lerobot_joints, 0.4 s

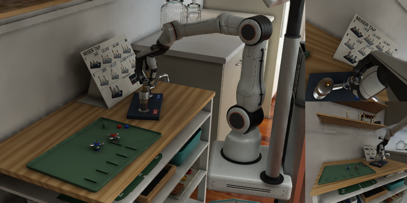R joints 31 -7 113 -8 43 -16, 530 -252 141, 0 1 -100, 88 -48 -1, 21, tips 20 42 176, 34 86 179, 8 83 178, -14 60 80, -31 59 72. Torso joints 296. Base. Camera 106 1601 857, 19 -90 -40, -98 -21 1
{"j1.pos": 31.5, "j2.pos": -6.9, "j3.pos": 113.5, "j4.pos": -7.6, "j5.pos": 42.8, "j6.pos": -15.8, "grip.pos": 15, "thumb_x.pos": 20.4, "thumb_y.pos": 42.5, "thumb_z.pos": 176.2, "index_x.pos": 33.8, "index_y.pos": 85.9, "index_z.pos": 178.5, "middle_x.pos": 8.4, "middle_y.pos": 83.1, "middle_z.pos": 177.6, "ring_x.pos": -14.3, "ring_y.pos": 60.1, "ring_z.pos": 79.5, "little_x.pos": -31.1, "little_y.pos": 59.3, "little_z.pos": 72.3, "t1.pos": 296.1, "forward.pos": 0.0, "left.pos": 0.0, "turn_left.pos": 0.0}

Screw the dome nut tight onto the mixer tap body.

{"j1.pos": 23.5, "j2.pos": -6.6, "j3.pos": 113.0, "j4.pos": -37.7, "j5.pos": 49.8, "j6.pos": 28.0, "grip.pos": 4, "thumb_x.pos": 23.4, "thumb_y.pos": 58.9, "thumb_z.pos": 171.7, "index_x.pos": 32.0, "index_y.pos": 75.8, "index_z.pos": 175.5, "middle_x.pos": 8.3, "middle_y.pos": 76.3, "middle_z.pos": 175.1, "ring_x.pos": -14.4, "ring_y.pos": 60.8, "ring_z.pos": 79.0, "little_x.pos": -30.5, "little_y.pos": 59.2, "little_z.pos": 72.2, "t1.pos": 296.2, "forward.pos": 0.0, "left.pos": 0.1, "turn_left.pos": 0.0}
